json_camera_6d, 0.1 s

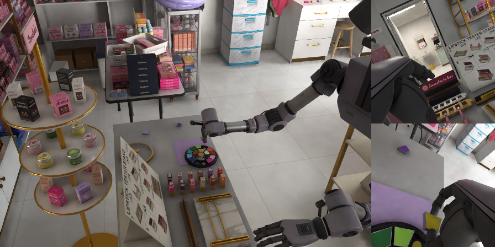R 101 86 1699, -5 87 49, 11 -48 87, 11, tips 15 28 108, 22 63 109, 5 45 62, -12 43 56, -28 40 51. L 271 360 1011, -53 59 61, 85 29 45, 96, tips 15 12 123, 26 -105 124, 5 -106 125, -16 -106 122, -40 -102 103. Base. Camera 1102, 0 -81 -58
{"right": {"position": [0.101, 0.086, 1.699], "rotation": [-0.993, -0.093, 0.072, 0.109, -0.483, 0.869], "gripper": 0.011, "thumb": [0.015, 0.028, 0.108], "index": [0.022, 0.063, 0.109], "middle": [0.005, 0.045, 0.062], "ring": [-0.012, 0.043, 0.056], "little": [-0.028, 0.040, 0.051]}, "left": {"position": [0.271, 0.360, 1.011], "rotation": [-0.086, -0.752, 0.653, 0.847, 0.291, 0.446], "gripper": 0.096, "thumb": [0.015, 0.012, 0.123], "index": [0.026, -0.105, 0.124], "middle": [0.005, -0.106, 0.125], "ring": [-0.016, -0.106, 0.122], "little": [-0.040, -0.102, 0.103]}, "base": [0.000, 0.000, 0.000]}

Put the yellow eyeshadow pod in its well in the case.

{"right": {"position": [0.102, 0.101, 1.683], "rotation": [-0.920, -0.222, 0.322, 0.388, -0.425, 0.817], "gripper": 0.000, "thumb": [0.016, 0.033, 0.106], "index": [0.022, 0.057, 0.107], "middle": [0.005, 0.045, 0.062], "ring": [-0.012, 0.043, 0.056], "little": [-0.028, 0.040, 0.051]}, "left": {"position": [0.270, 0.360, 1.011], "rotation": [-0.085, -0.752, 0.653, 0.846, 0.291, 0.446], "gripper": 0.096, "thumb": [0.015, 0.012, 0.123], "index": [0.026, -0.105, 0.124], "middle": [0.005, -0.106, 0.125], "ring": [-0.016, -0.106, 0.122], "little": [-0.040, -0.102, 0.103]}, "base": [0.000, 0.000, 0.000]}
